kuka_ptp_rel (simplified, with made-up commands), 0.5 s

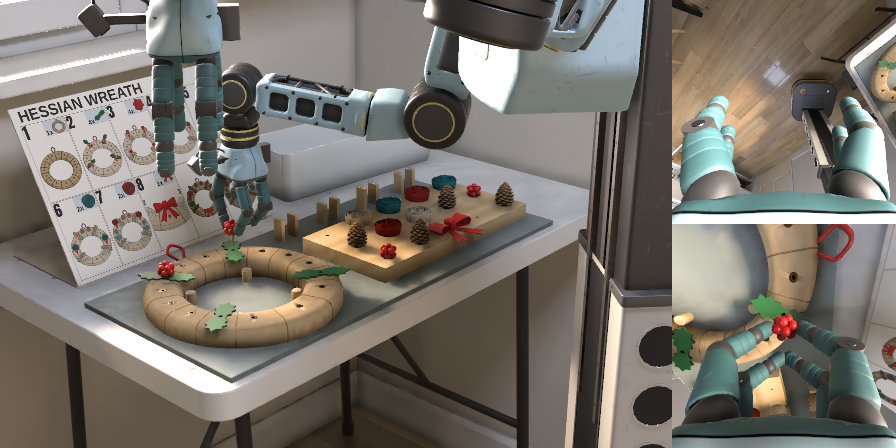R joints 4 8 15 94 6 -98 40, 415 -367 90, 2 -2 -100, 58 -82 3, 18, tips 18 -16 130, 19 18 131, -19 6 127, -19 -4 127. L joints 120 69 -106 110 104 -98 131, 428 306 442, 0 0 -100, 0 -100 0, 112, tips 19 66 131, 19 -66 131, -19 -66 131, -19 66 131. Torso joints 810. Base. Camera 341 1297 754, -4 -93 -37, -100 5 -1

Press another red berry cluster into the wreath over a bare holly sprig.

R: PTP_REL {A1 -0.04, A2 -0.28, A3 -0.26, A4 -4.47, A5 -0.28, A6 4.58, A7 -0.20}
R: GRIP(3.4)
R: SET_thumb({thumb_x 0.0, thumb_y 0.0, thumb_z 1.0})
R: SET_index({index_x -1.0, index_y -0.1, index_z 0.0})
